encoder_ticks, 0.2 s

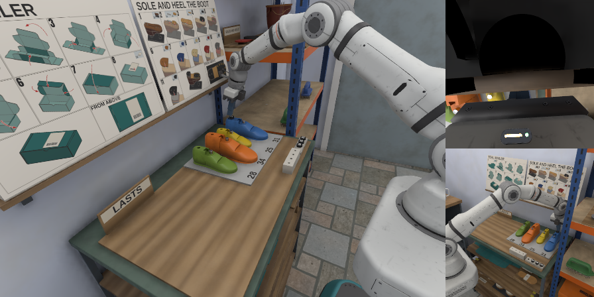R joints 13 54 62 9 51 -33, 793 -145 113, 25 7 -97, 25 -97 0, 0. Torso joints 482. Base. Camera 145 565 501, 61 -61 -51, -73 -68 -7
2199,2664,2750,2150,2631,1677,0,482,0,0,2048

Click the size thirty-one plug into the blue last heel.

2199,2668,2755,2152,2623,1675,0,482,0,0,2048
